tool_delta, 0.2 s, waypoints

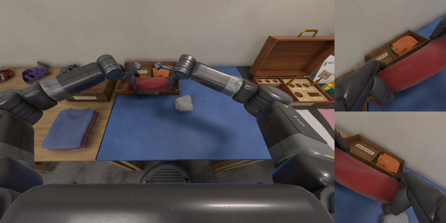R 18 454 481, -18 98 0, 1 0 100, 57, tips 15 10 124, 21 82 125, 3 82 125, -13 80 122, -27 78 109. L -168 455 481, 19 98 0, -1 0 -100, 58, tips 15 -11 125, 21 -84 126, 4 -84 125, -13 -78 122, -27 -80 109. Base. Head 0 54. Camera 553, 0 84 55, 100 0 0

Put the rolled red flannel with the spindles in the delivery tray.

R518533509498501503486t500513499i500493500m500496499r500499500l500501500 L480467501499499504485t501488499i500506500m500506499r500500500l500500500 B500500500
